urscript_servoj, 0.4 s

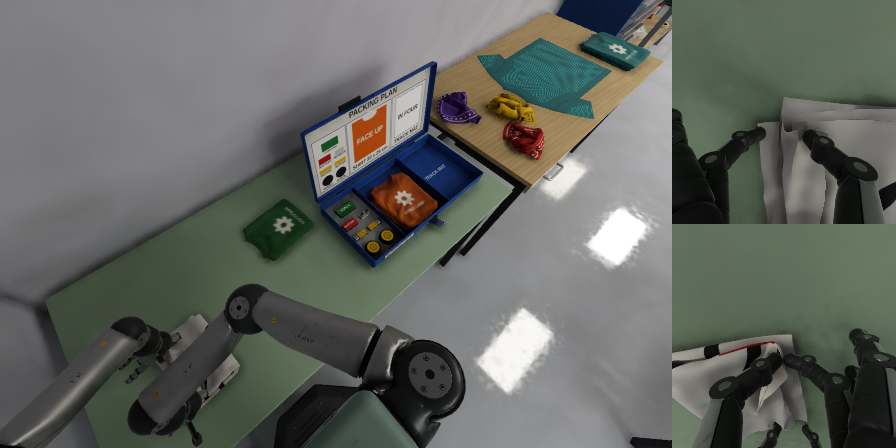R joints 83 -21 -112 76 -68 -13 97, 417 195 31, 18 6 -98, -1 100 6, 0, tips 0 -11 144, 23 78 145, 0 6 144, -23 78 145. L joints 91 22 -123 83 -60 -10 -119, 611 197 28, 21 15 -97, 1 -99 -16, 40, tips 0 30 145, 23 -103 129, 0 -28 146, -23 -103 129. Torso joints 775. Base. Camera 153 -86 1053, 38 -36 -85, -66 -75 3
servoj([1.4406, -0.3598, -1.9527, 1.3248, -1.1825, -0.2287, 1.6927]) # right
rq_move(255) # right
set_thumb([0.000, -0.011, 0.144]) # right
set_index([0.023, 0.078, 0.145]) # right
set_middle([0.000, 0.006, 0.144]) # right
set_ring([-0.023, 0.078, 0.145]) # right
servoj([1.5908, 0.3846, -2.1464, 1.4425, -1.0463, -0.1762, -2.0718]) # left
rq_move(174) # left
set_thumb([0.000, 0.030, 0.145]) # left
set_index([0.023, -0.103, 0.129]) # left
set_middle([0.000, -0.028, 0.146]) # left
set_ring([-0.023, -0.103, 0.129]) # left
set_torso([0.775])
set_base([0.000, 0.000, 0.0000])

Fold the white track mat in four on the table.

set_thumb([0.000, -0.004, 0.141]) # right
set_middle([0.000, -0.001, 0.141]) # right
servoj([1.5942, 0.4067, -2.1525, 1.4511, -1.0387, -0.1785, -2.0867]) # left
rq_move(175) # left
set_thumb([0.000, 0.029, 0.144]) # left
set_index([0.023, -0.102, 0.129]) # left
set_middle([0.000, -0.029, 0.147]) # left
set_base([0.000, 0.000, 0.0004])
